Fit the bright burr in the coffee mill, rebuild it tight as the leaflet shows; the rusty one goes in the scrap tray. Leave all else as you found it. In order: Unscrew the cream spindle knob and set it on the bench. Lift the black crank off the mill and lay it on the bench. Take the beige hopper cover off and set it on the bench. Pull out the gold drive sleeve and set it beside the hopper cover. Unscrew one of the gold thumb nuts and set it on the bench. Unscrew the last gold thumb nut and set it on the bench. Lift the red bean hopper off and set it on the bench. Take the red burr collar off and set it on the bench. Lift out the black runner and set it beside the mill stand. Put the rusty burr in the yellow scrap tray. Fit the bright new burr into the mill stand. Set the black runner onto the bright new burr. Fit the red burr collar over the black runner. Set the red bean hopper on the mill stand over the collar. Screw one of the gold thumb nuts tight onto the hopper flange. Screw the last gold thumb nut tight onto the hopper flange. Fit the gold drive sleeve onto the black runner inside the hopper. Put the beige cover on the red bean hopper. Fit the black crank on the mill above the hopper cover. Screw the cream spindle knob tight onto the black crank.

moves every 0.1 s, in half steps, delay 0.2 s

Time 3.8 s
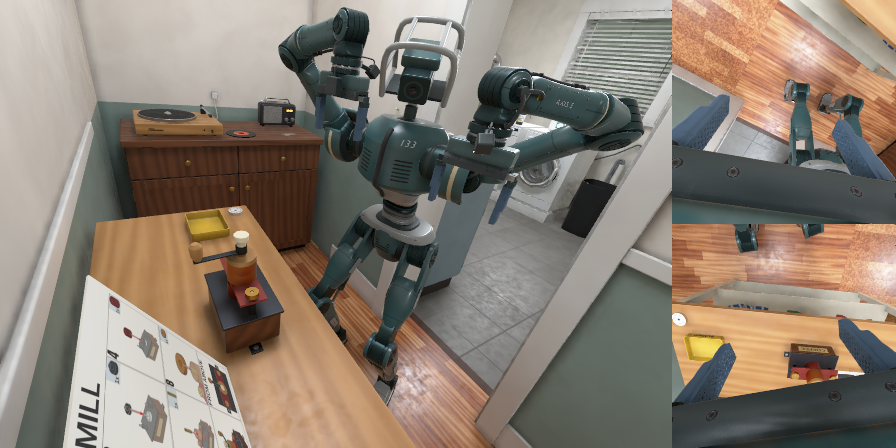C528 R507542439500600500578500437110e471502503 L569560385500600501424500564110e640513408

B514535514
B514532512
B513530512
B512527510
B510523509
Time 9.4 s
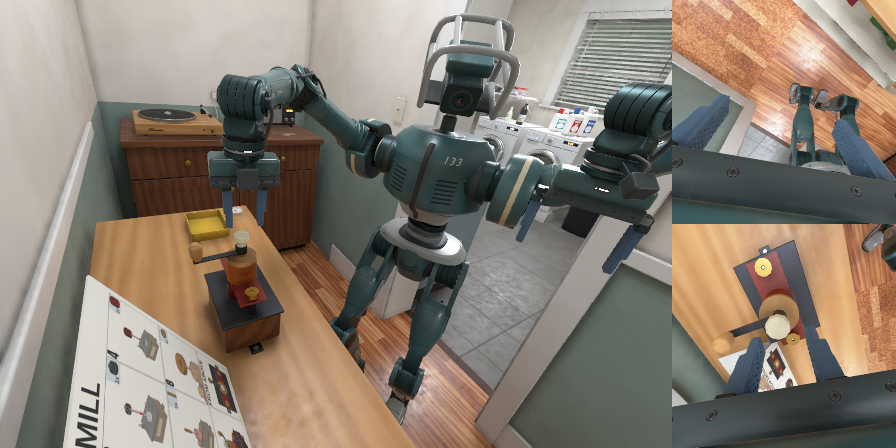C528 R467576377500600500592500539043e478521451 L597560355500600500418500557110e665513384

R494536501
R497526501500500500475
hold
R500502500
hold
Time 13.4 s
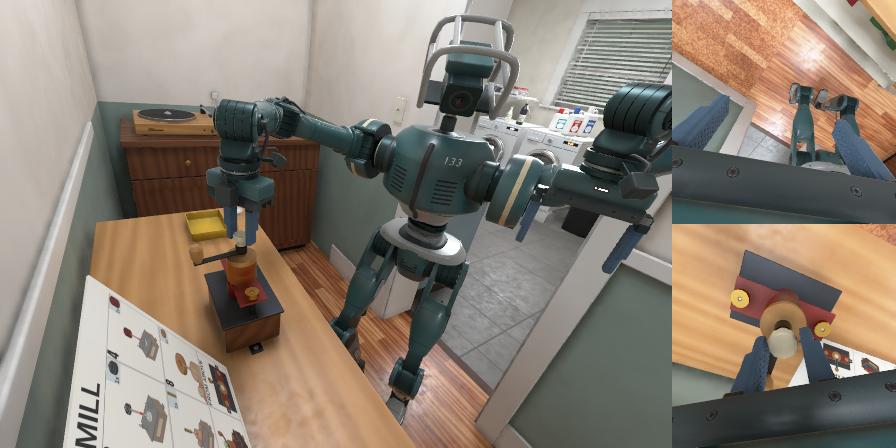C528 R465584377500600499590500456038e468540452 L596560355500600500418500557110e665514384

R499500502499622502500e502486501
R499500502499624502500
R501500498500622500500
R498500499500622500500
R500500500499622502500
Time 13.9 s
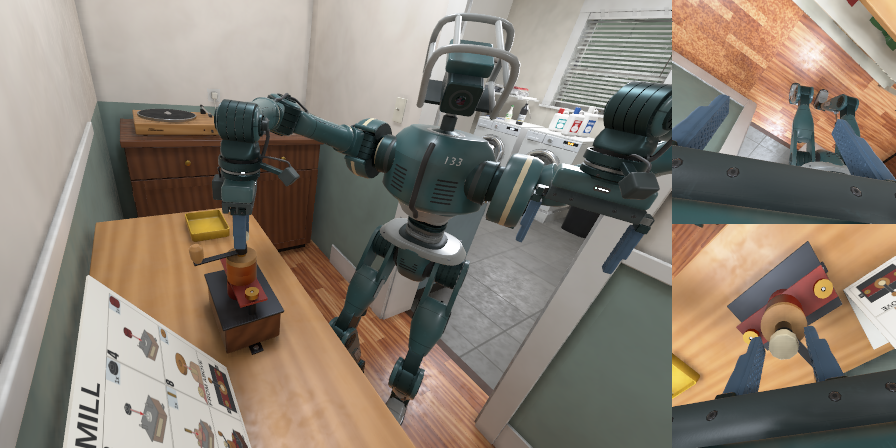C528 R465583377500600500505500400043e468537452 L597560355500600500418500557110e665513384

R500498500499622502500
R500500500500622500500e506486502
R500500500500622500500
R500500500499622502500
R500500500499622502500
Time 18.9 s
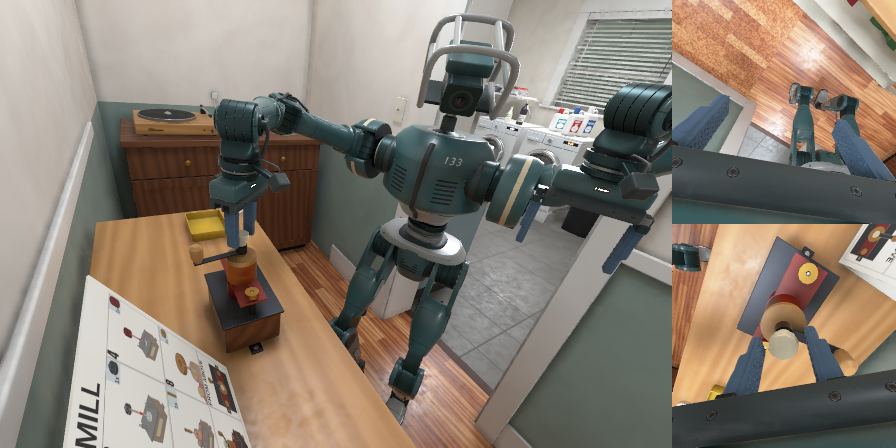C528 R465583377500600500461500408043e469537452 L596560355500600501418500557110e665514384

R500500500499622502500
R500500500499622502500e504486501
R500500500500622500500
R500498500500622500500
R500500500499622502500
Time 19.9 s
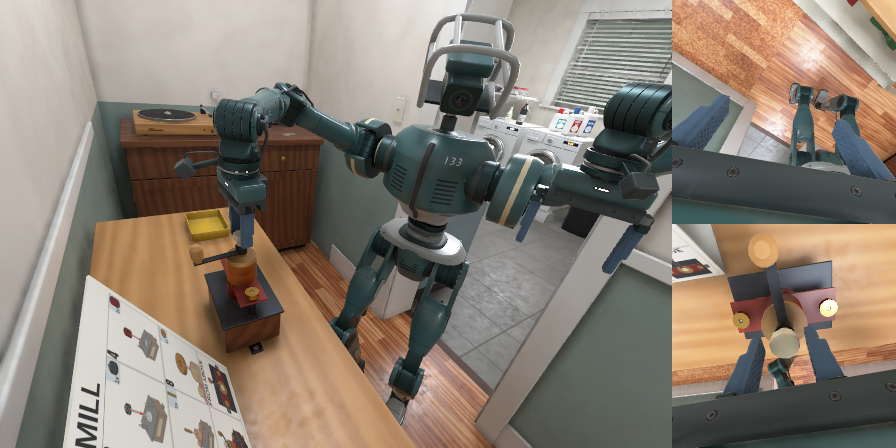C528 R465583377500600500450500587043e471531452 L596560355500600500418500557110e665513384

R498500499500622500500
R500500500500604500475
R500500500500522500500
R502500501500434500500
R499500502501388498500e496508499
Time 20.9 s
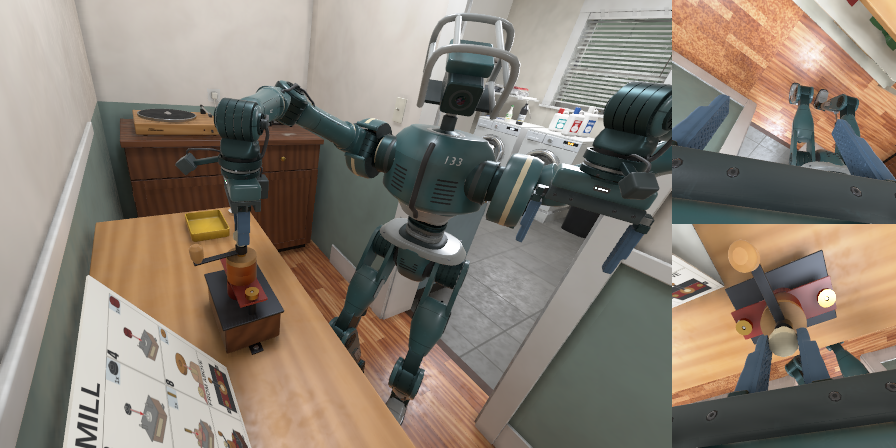C528 R465583377500600500449500586028e471530452 L596560355500600500418500557110e665513384

R499502497500378500500
R499502497501376498500
R501502496501378498500e501506496
R501502496501376498500
R502502497499376497500
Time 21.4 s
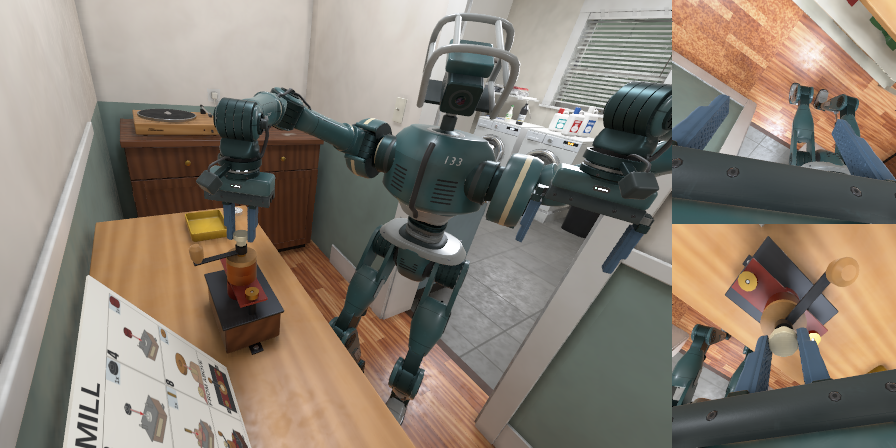C528 R465583377500600500400500492028e470534452 L596560355500600500418500557110e665513384

R502502497499376497500
R502502497501378498500
R504502498502378497500
R504502498502376497500
R504502498502378497500
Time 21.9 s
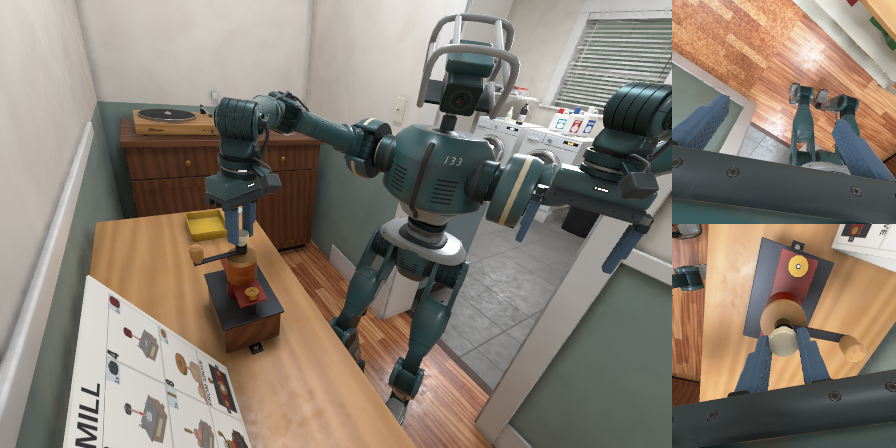C528 R464583377499600499463499407028e469536452 L596560355500600500418500557110e665513384

R504502498504376498500
R506502499504376498500e503504495
R504502501503376499500
R504502501503384499500
R504502501503428499500
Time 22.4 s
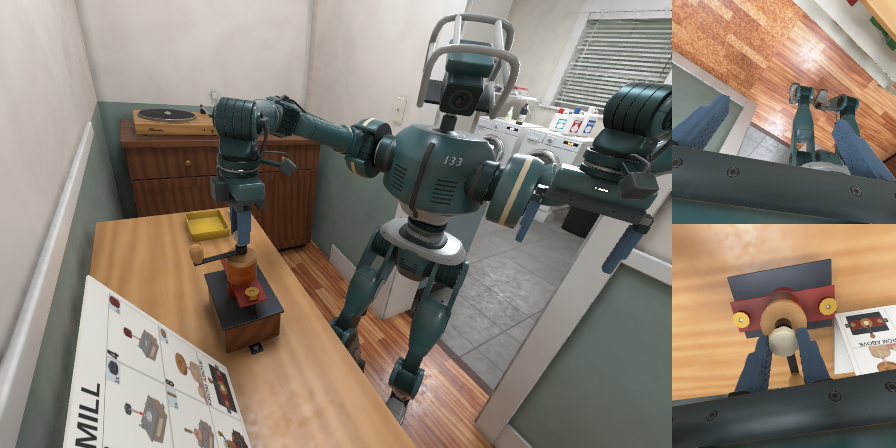C528 R465583377500600499567499426028e468539452 L596560355500600500418500557110e665513384

R504502501503472499500
hold
hold
R500500500500500500500
hold
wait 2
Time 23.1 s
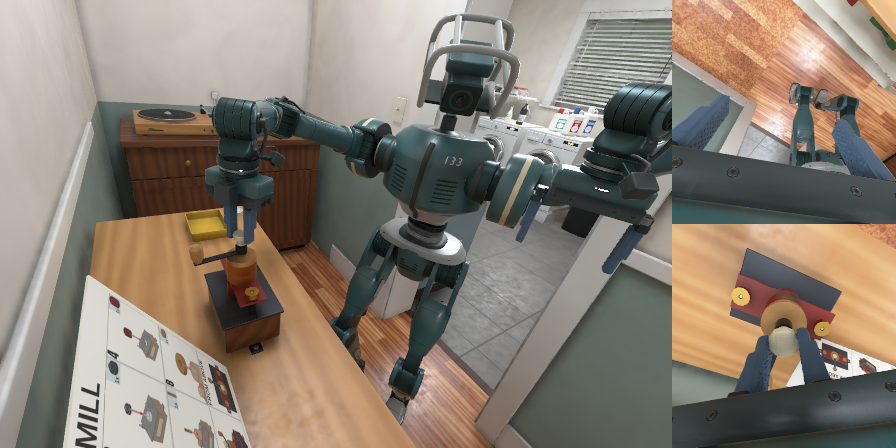C528 R465583377500600499592499461028e468539452 L597560355500600501418500557110e665513384

R502500501502550501515
R503502502502600501500
R503502502502620501500
R500500500499622502500
R498500499499622502500
R500500500500622500500e504488501
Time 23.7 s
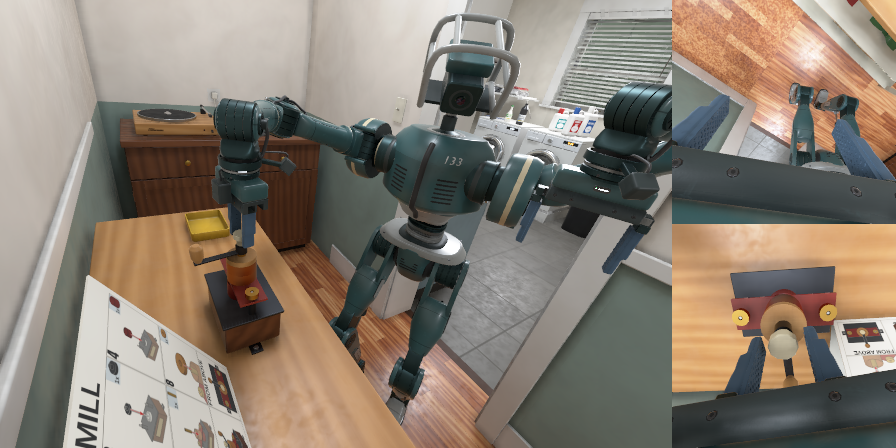C528 R465583377500600500557500418043e468539451 L597560355500600501418499557110e665513384

R500500500500622500500
R500500500499624502500
R500500500499622502500
R500500500500622500500
R500500500500622500500
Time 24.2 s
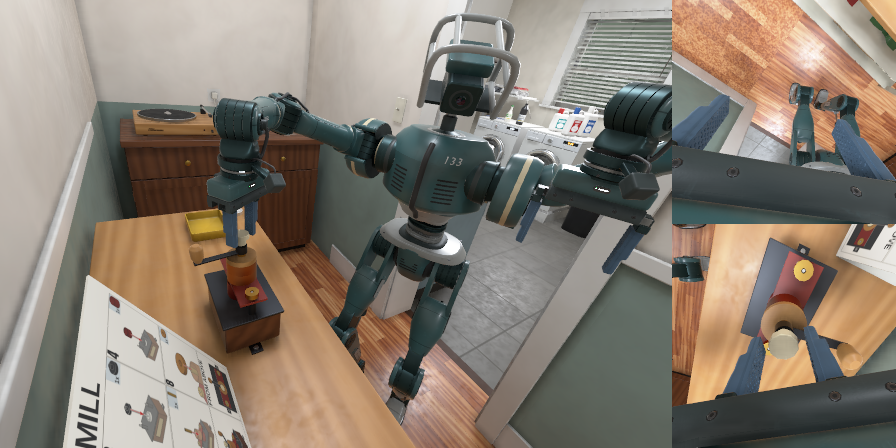C528 R465583377500600500451500413043e469537452 L597560355500600501418499557110e665513384

R500500500499624502500e503486502
R500498500499622502500
R500498500499622502500
R500500500500622500500
R500500500500622500500
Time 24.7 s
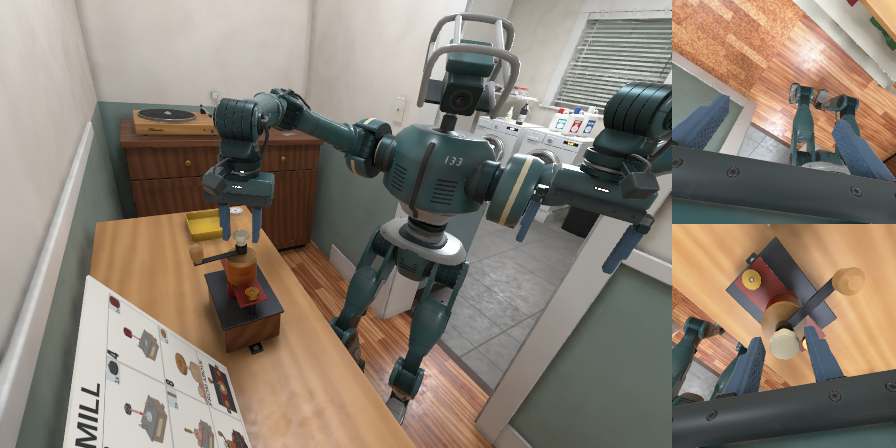C528 R465583377500600500400500505043e470534452 L596560355500600500418500557110e665513384

R500500500499622502500e507484500
R500500500499622502500
R500500500500622500500
R500500500500622500500
R499500502502622501500
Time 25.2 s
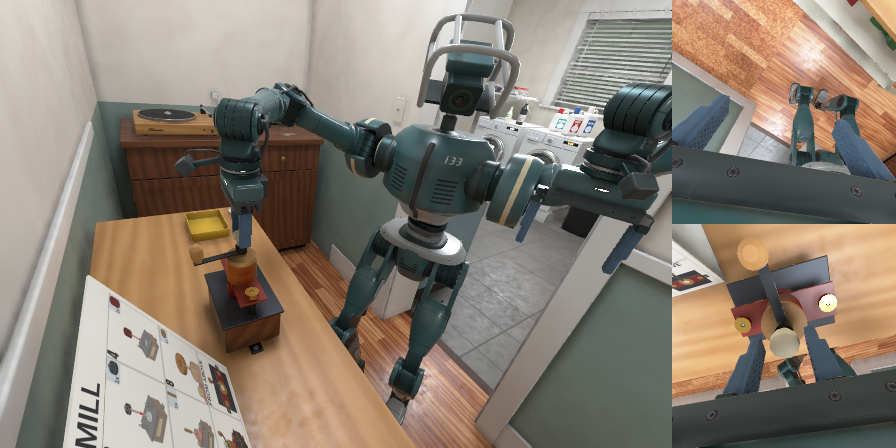C528 R465583377500600500460500592043e471531452 L597560355500600501418499557110e665513384

R500498500500606500475
R498498499499524502500
R500500500500434500500e500500500
R500502500501386498500
R500502500501378498500
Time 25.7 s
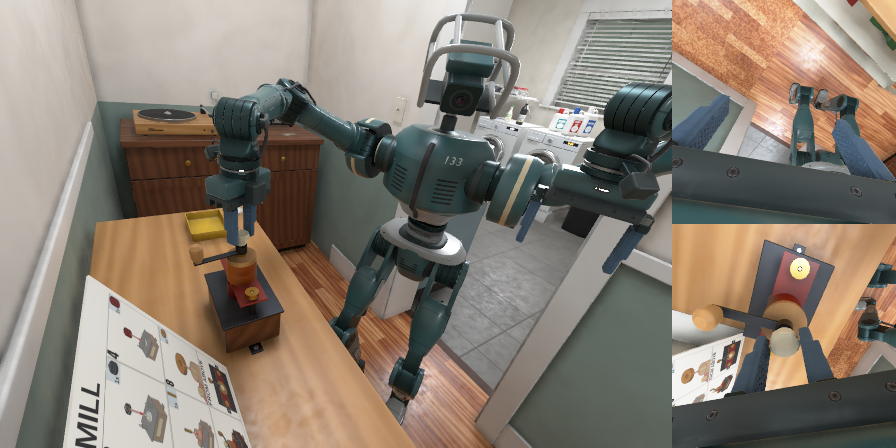C528 R465583377500600500541500591029e472529452 L597560355500600500418500557110e665513384

R500502500501376498500
R500502500501378498500
R498502499501378498500
R499502497500376500500
R501502498500378500500
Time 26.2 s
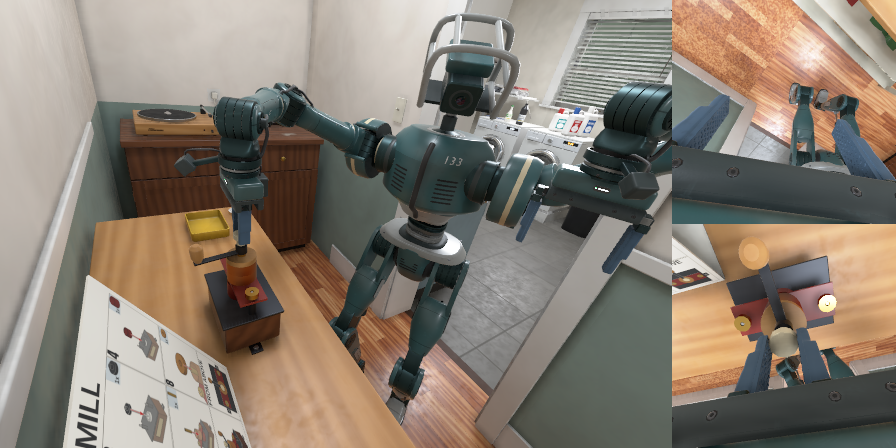C528 R465583377500600500440500580027e471532452 L597560355500600500418500557110e665513384

R501502498500378500500
R501502498501378498500e498506499
R501502498501376498500
R501502498501378498500
R501502498501378498500
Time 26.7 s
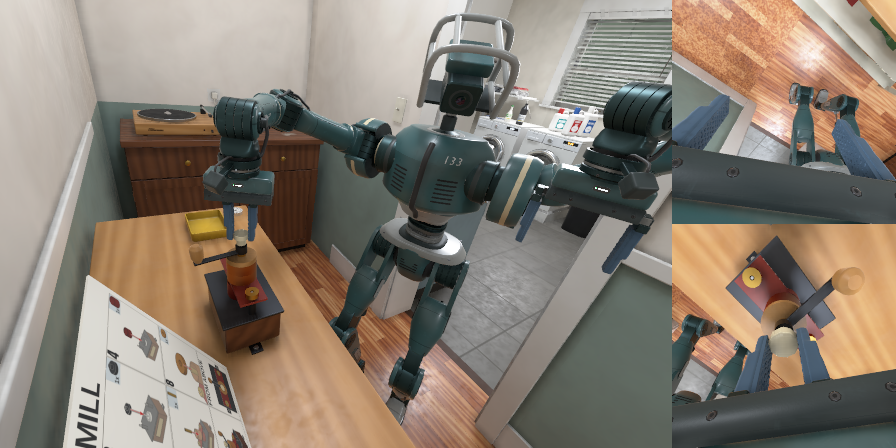C528 R465583377500600500402500481027e469535452 L596560355500600500418500557110e665513384

R501502498501380498500
R503502499501376498500
R503502499501376498500
R503500499504378498500
R503498499504378498500e504502493
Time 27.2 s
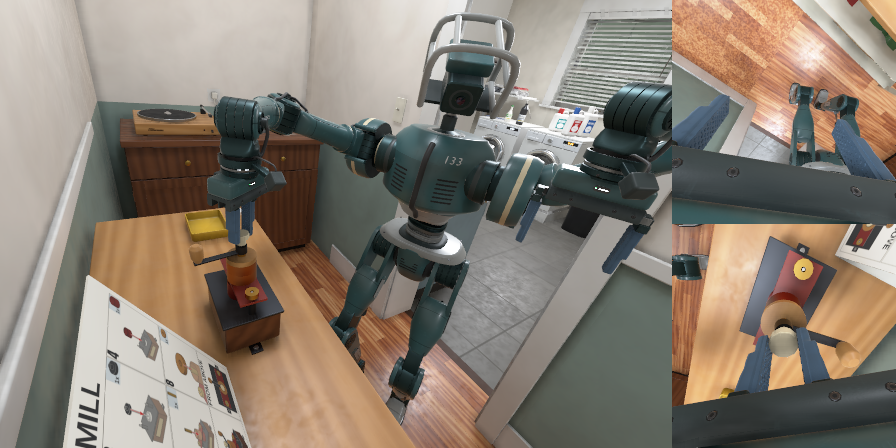C528 R465582377499600499473499404027e468537452 L596560355500600500418500557110e665513384

R503496499503376499500
R503494499503378499500
R502494501503386499500
R500498500501426498500
hold
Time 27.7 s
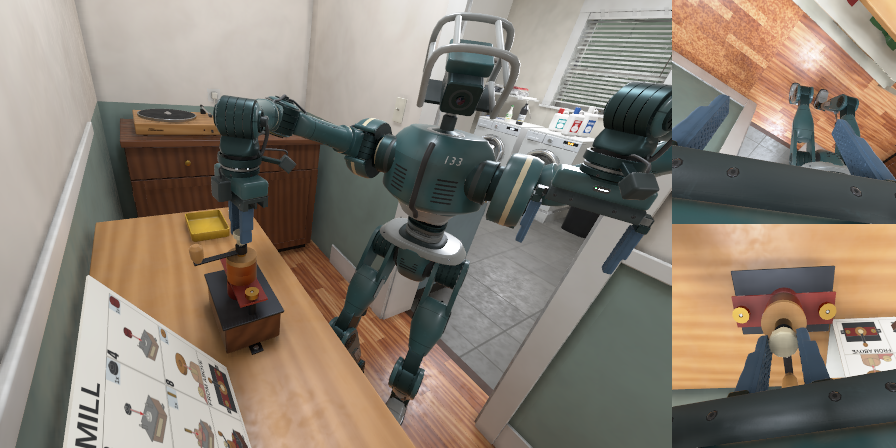C528 R465582377500600500575500434027e468539451 L596560355500600501418499557110e665513384

R500500500500496500500
hold
R500496500
R500482500
R496470502500506500500
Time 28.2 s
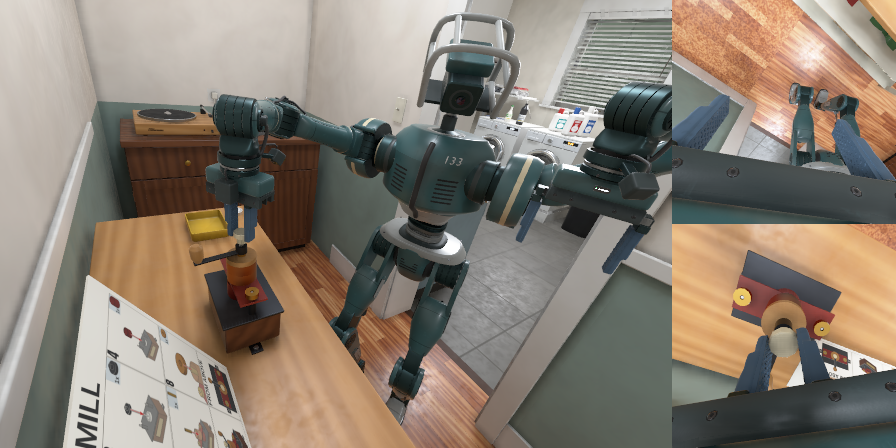C528 R465582377500600500592500461027e468539451 L596560355500600500418500557110e665513384

R479474513500524500500
R458492527500546500500
R436526539500568500500
R421552546499586502500
R411570554500598500500e464526550
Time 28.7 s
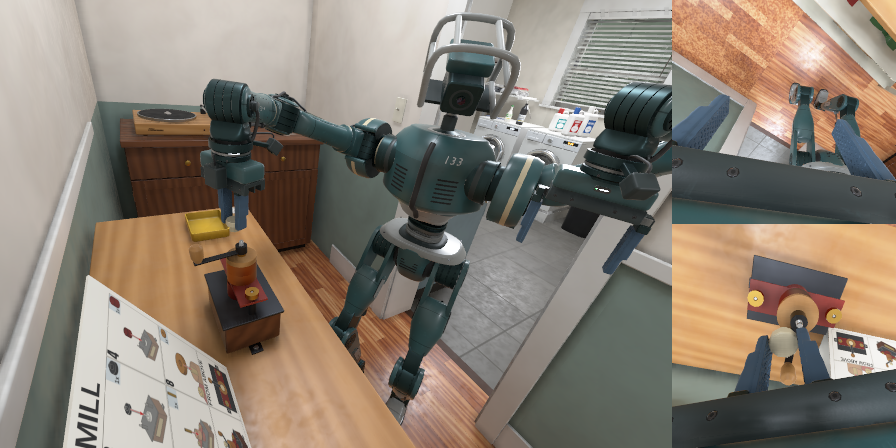C528 R459578381500600500580500441027e467538453 L597560355500600501418499557110e665513384

R402578560500606500500e467526550
R402578560499608502500
R402580560501610503500
R403578558502608501500
R406582558502604501500
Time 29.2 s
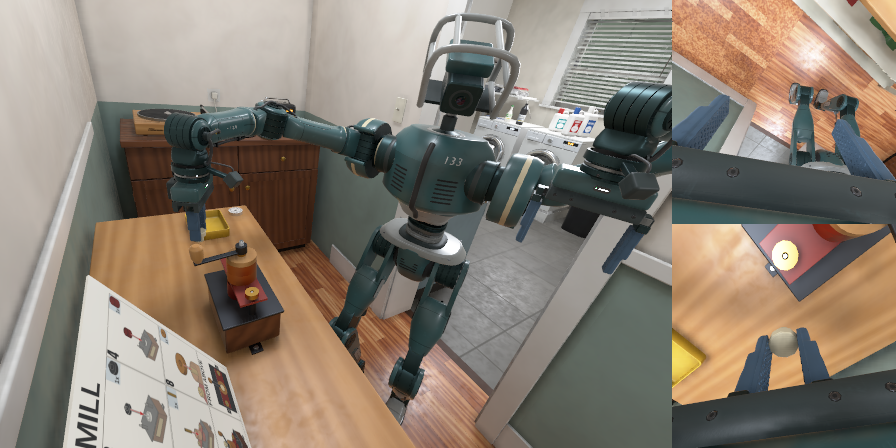C528 R435597395500600500501500400027e459545466 L596560355500600501418499557110e665513384

R423592547499584502500
R443600534499562502500
R469598518501534503500
R489586505501512503500
R500562500
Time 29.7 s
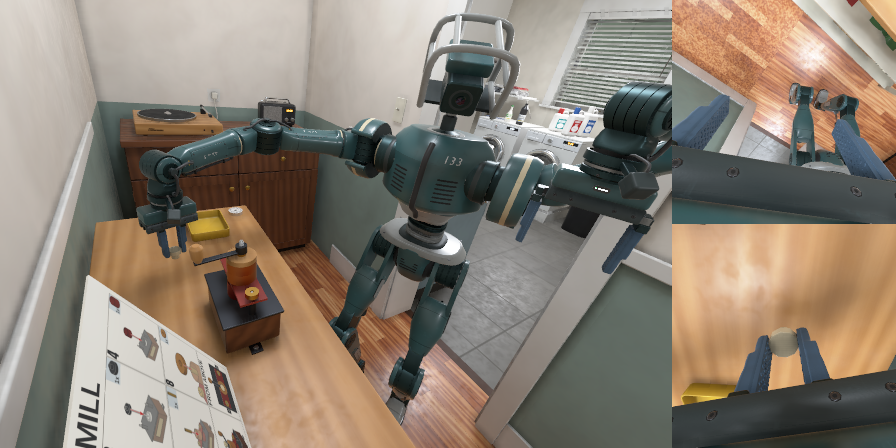C528 R415621407501600500431501427027e456556470 L596560355500600500418500557110e665513384

R500536500
R500516500
hold
hold
R500504500
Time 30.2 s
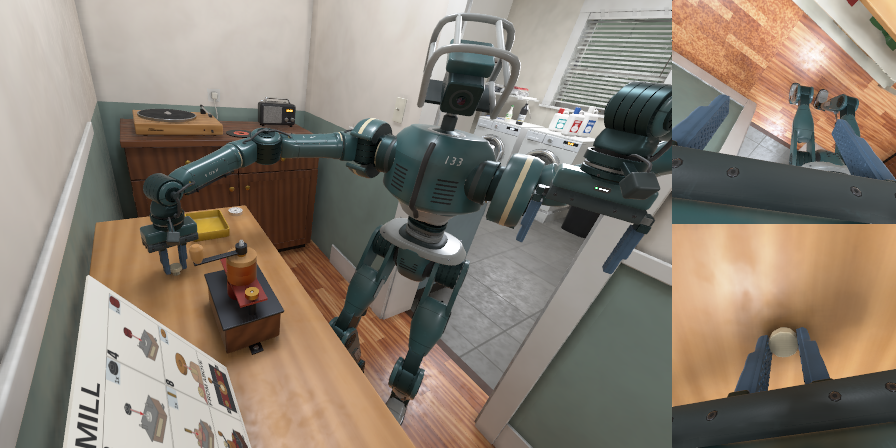C528 R414632407500600500430499429027e456563468 L597560355500600500418499557110e665513384

R500502500500500500515
hold
hold
hold
R501496498
R501482498
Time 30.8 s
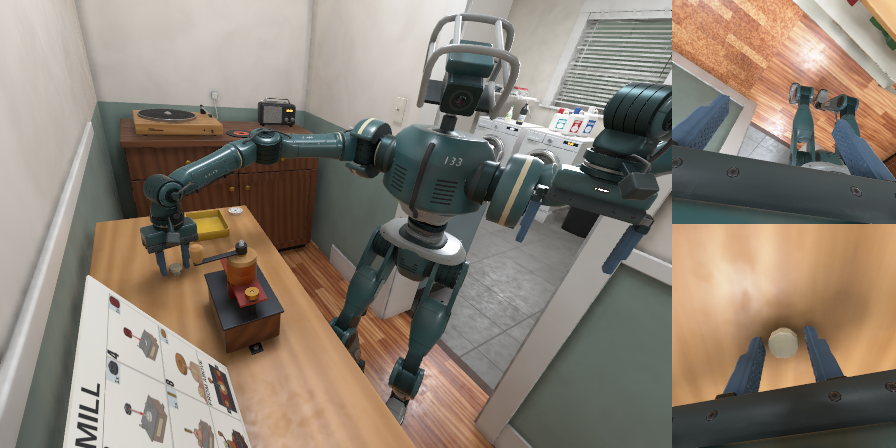C528 R414632407500600500429500429042e456563468 L596560355500600501418499557110e665513384

R503464499500502500500
R508434496500508500500
R519412489500518500500
R541402475500542500500
R562404462500564500492e507446493
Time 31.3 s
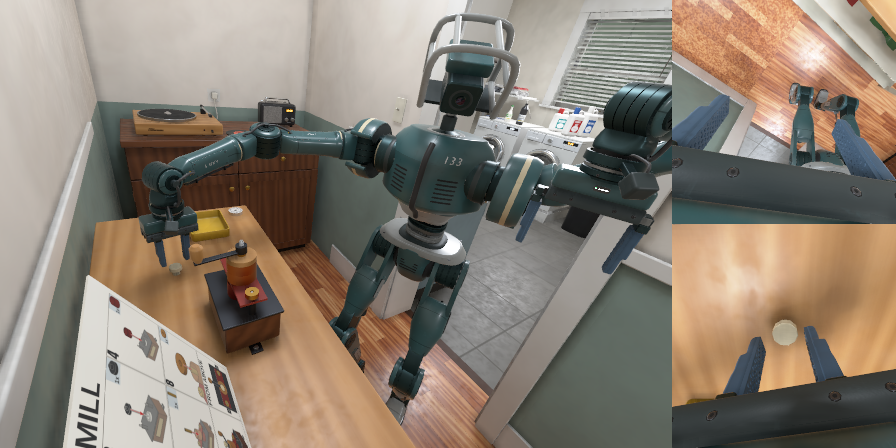C528 R415622406500600500427499432042e455559470 L596560355500600500418500557110e665513384

R574404453500578500500e513444484
R581402451500584500500e517446478
R587400450500588500500e523446470
R588402448500588500500
R590410445500594500500
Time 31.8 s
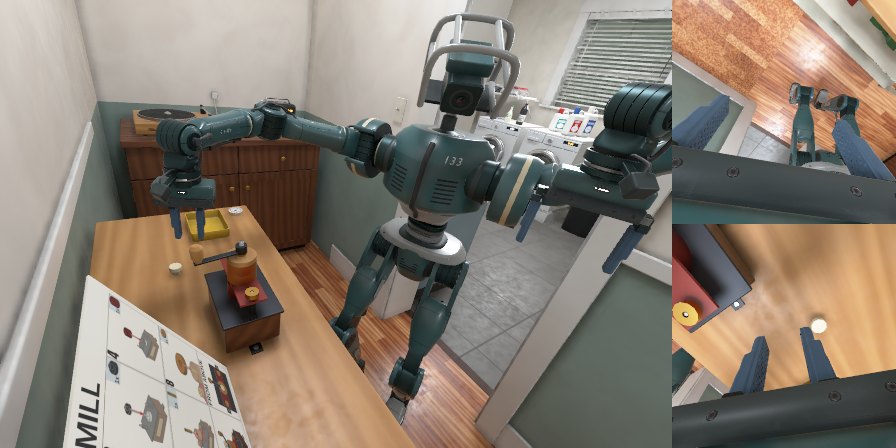C528 R433596396500600500401499488034e458545468 L596560355500600500418500557110e665513384

R594424442500598500500
R593450444500598500500
R588474448500592500500
R567490461500570500500
R541498475500546500500
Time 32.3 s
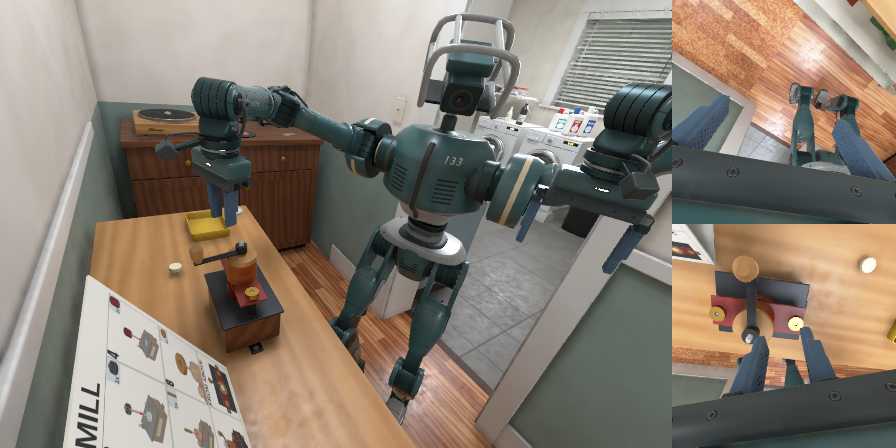C528 R457577382500600500426500567034e467534456 L597560355500600500418500557110e665513384

R518500488498522499500
hold
R500500500500500500500
hold
R500504500
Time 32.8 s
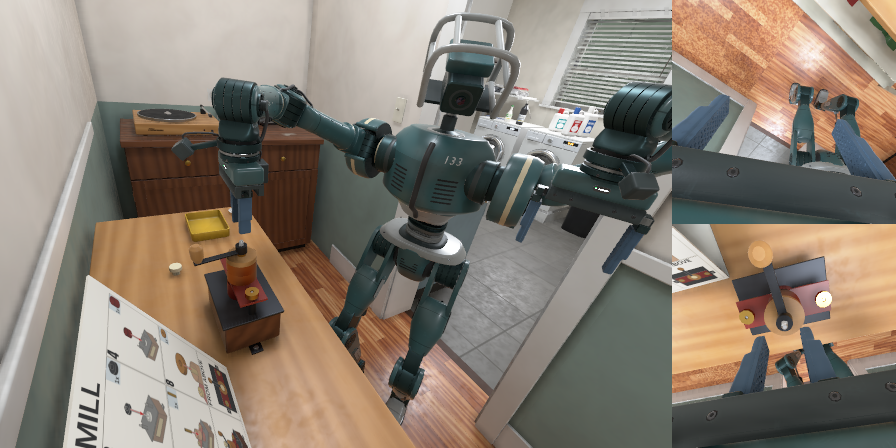C528 R465576377500600500448500585034e471532451 L596560355500600500418500557110e665513384

R499516502
R499530502
R499548502
R500556500e491516503
R500552500
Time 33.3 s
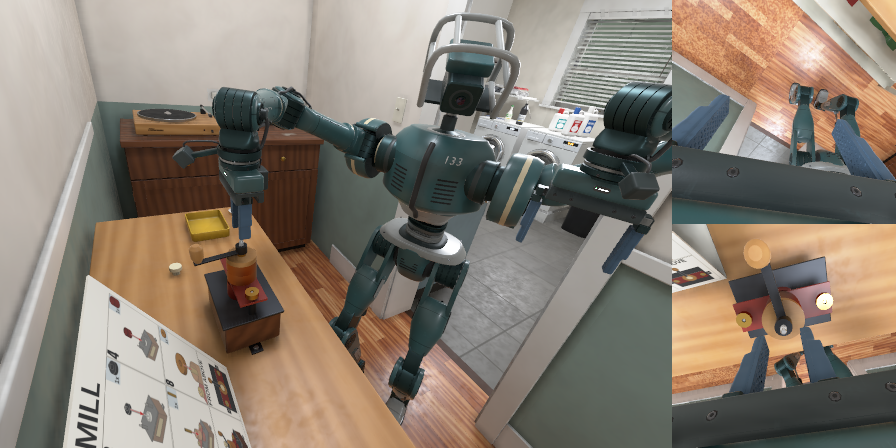C528 R465580377500600500448500585034e470533452 L596560355500600500418500557110e665513384

R500536500500500500465
R500518500
hold
R500500500
hold
